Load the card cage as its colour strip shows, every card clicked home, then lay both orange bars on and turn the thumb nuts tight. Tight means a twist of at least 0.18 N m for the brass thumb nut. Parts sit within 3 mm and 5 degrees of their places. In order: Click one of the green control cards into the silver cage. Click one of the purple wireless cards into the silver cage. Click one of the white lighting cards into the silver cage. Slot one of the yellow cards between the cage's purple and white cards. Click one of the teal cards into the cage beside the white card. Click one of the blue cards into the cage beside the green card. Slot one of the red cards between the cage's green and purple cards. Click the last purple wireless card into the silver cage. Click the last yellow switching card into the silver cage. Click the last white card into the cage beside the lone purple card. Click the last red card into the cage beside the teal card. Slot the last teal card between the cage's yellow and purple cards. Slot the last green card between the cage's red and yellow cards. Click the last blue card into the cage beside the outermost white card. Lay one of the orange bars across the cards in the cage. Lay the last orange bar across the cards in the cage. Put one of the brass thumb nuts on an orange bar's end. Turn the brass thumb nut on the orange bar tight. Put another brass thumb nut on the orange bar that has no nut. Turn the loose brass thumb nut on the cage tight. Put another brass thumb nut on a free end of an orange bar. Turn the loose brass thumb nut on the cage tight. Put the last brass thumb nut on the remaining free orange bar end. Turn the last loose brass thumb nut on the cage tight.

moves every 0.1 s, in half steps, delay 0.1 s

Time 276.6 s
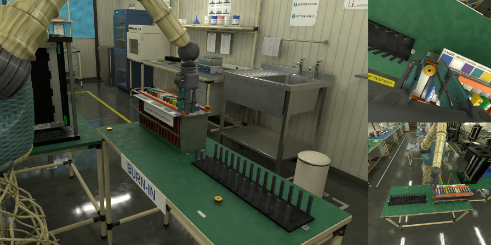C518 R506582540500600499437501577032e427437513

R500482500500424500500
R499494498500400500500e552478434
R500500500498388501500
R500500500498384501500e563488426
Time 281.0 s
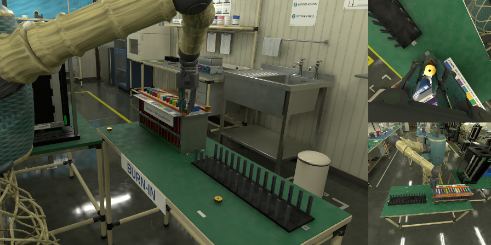C518 R506582541500600499407500537022e502479429

R500498500499582498500e491480510
R500498500497600499500
R500498500498606501500
R500498500500606500500e485466517
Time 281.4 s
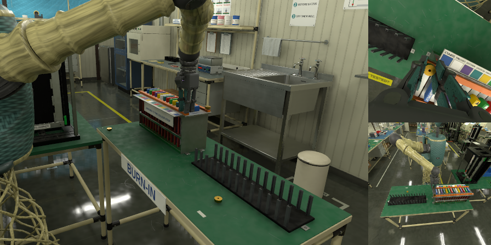C518 R506582540500600499440500580022e501476431

R500498500499606498500
R500498500499608498500e482466520
R500498500499608498500
R500498500500608500500
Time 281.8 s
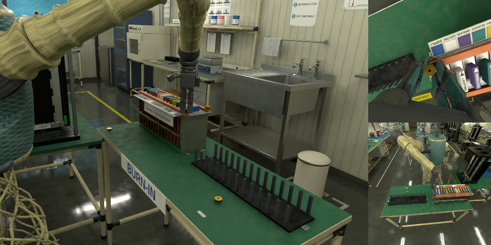C518 R506583540500600499516501599022e497468434

R500498500500610500500e474458527
R500498500498612501500
R500498500498614501500e468456534
R500498500499616498500
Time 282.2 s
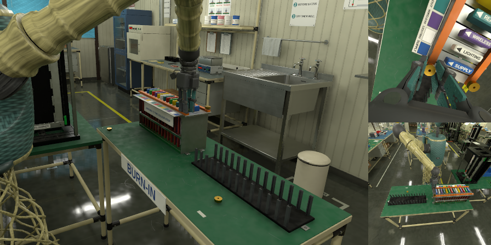C518 R506583540499600499583501556021e492460440

R500498500499616498500e461452543
R500498500499616498500
R500498500500616500500
R500498500498616501500e447452557
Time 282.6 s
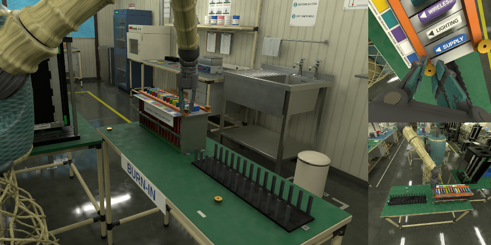C518 R506583540500600499596500473021e484450449

R500498500498618501500
R498500501499616498500e441458564
R498500501499618498500
R498500501497618499500
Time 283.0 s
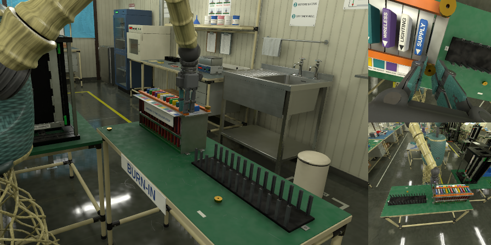C518 R506583540499600499551500414021e473440461

R498500501498618501500e436470573
R499500503500616500500
R500500500499616498500e436482573
R500500500499616498500
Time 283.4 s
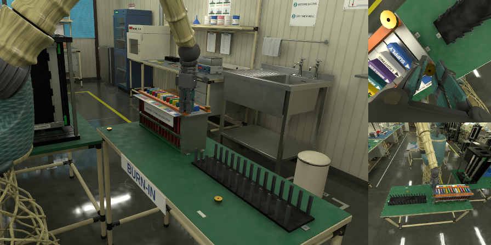C518 R506583540499600499456499410021e460434476

R499500503500618500500
R499500503500616500500e436496577
R499500503497614499500
R499500503497616499500e437508574
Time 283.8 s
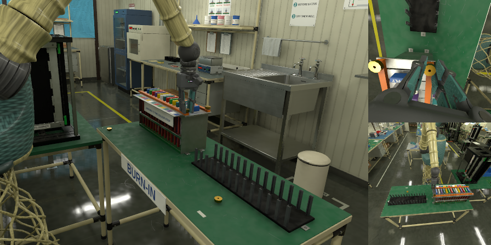C518 R506583540499600500406499466021e446432491

R499500503499610498500
R500500500500600500500
R500500500500580500500
R499500503499558498500
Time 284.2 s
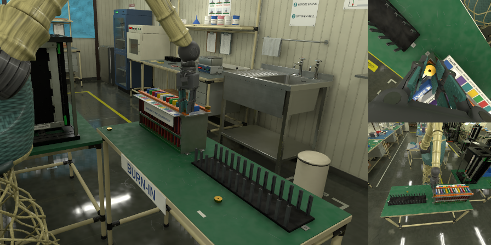C518 R506583540499600499412500547021e434434505

R499500503499538498500
hold
hold
R501500502500498500511
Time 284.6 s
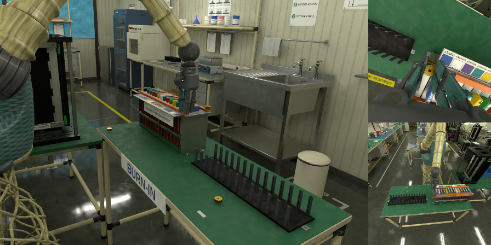C518 R506583540500600499437501578021e429436511

hold
hold
hold
R499500503
hold
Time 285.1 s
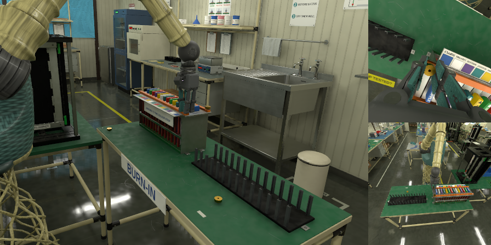C518 R506583540500600499437501578022e429436511

R497498499500496500500
R499490498500478500500
R499480498500454500500
R500482500500422500500e534476446
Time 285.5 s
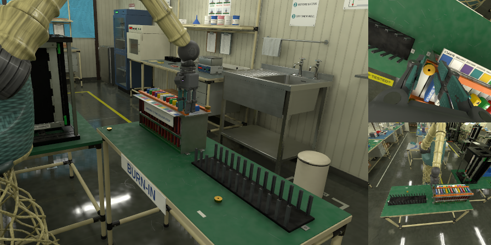C518 R506582540500600499432501573032e429435510

R499492498498398501500e553480432
R500498500498388501500e562486428
R500500500500386500500
R500500500500384500500
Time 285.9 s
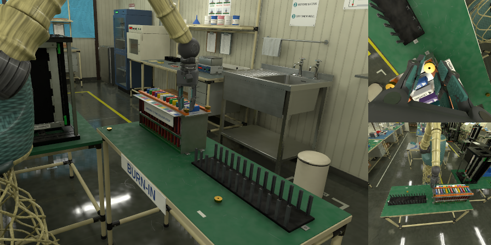C518 R506580540500600498401500513032e439431497

R500500500500386500500e563502430
R500500500500386500500
R500500500500386500500e564510427
R499500498498386501500
